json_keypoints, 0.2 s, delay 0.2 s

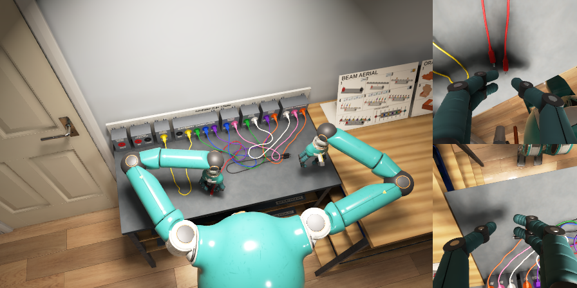R 382 -326 144, -1 1 -100, 0 100 1, 27, tips 0 -22 145, 12 22 147, -12 22 147. L 338 105 73, -2 4 -100, -49 -87 -3, 20, tips 0 19 145, 12 -18 147, -12 -18 147. Base. Camera -244 175 1384, 52 -8 -85, -11 -99 2
{"right": {"points": [382.6, -328.3, 263.7, 381.8, -349.9, 143.4, 381.7, -303.1, 144.0], "thumb": [0.0, -22.4, 145.3], "index": [11.5, 21.6, 146.6], "middle": [-11.5, 21.6, 146.6]}, "left": {"points": [340.6, 100.1, 192.9, 328.4, 88.0, 72.5, 348.1, 122.6, 73.6], "thumb": [0.0, 18.9, 145.2], "index": [11.5, -17.8, 146.5], "middle": [-11.5, -18.4, 146.6]}, "base": [0.0, 0.0, 0.000]}

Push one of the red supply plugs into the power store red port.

{"right": {"points": [382.6, -328.2, 263.7, 381.7, -350.1, 143.3, 381.7, -302.9, 144.0], "thumb": [0.0, -22.9, 144.9], "index": [11.5, 21.1, 146.5], "middle": [-11.5, 22.1, 146.5]}, "left": {"points": [343.6, 94.6, 175.2, 332.4, 82.3, 54.7, 352.3, 117.3, 56.0], "thumb": [0.0, 19.2, 145.3], "index": [11.5, -18.1, 146.6], "middle": [-11.5, -18.7, 146.7]}, "base": [0.3, 0.1, 0.000]}
